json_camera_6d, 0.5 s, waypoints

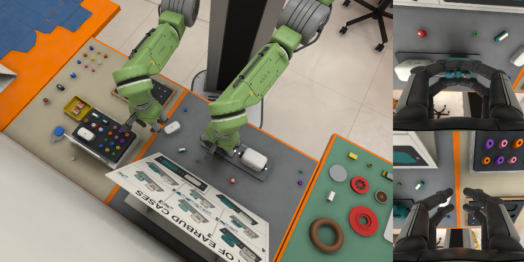R -145 -27 825, 0 35 94, -85 -49 18, 17, tips 19 -17 146, 18 17 146, -18 16 146, -18 -17 147. L 72 46 811, 1 34 94, -85 -49 18, 0, tips 19 7 130, 18 -6 130, -18 -7 130, -18 6 130. Base. Camera 853, 0 -35 -94
{"right": {"position": [-0.145, -0.027, 0.825], "rotation": [-0.524, 0.799, -0.295, -0.852, -0.491, 0.184], "gripper": 0.017, "thumb": [0.019, -0.017, 0.146], "index": [0.018, 0.017, 0.146], "middle": [-0.018, 0.016, 0.146], "ring": [-0.018, -0.017, 0.147]}, "left": {"position": [0.072, 0.046, 0.811], "rotation": [-0.522, 0.802, -0.290, -0.853, -0.489, 0.183], "gripper": 0.000, "thumb": [0.019, 0.007, 0.130], "index": [0.018, -0.006, 0.130], "middle": [-0.018, -0.007, 0.130], "ring": [-0.018, 0.006, 0.130]}, "base": [0.000, 0.000, 0.000]}

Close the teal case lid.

{"right": {"position": [-0.144, -0.028, 0.825], "rotation": [-0.524, 0.798, -0.297, -0.852, -0.491, 0.183], "gripper": 0.018, "thumb": [0.019, -0.017, 0.147], "index": [0.018, 0.017, 0.146], "middle": [-0.018, 0.017, 0.146], "ring": [-0.018, -0.017, 0.147]}, "left": {"position": [0.099, 0.005, 0.829], "rotation": [-0.523, 0.799, -0.297, -0.853, -0.490, 0.183], "gripper": 0.000, "thumb": [0.019, 0.005, 0.129], "index": [0.018, -0.003, 0.129], "middle": [-0.018, -0.004, 0.129], "ring": [-0.018, 0.003, 0.128]}, "base": [0.000, 0.000, 0.000]}
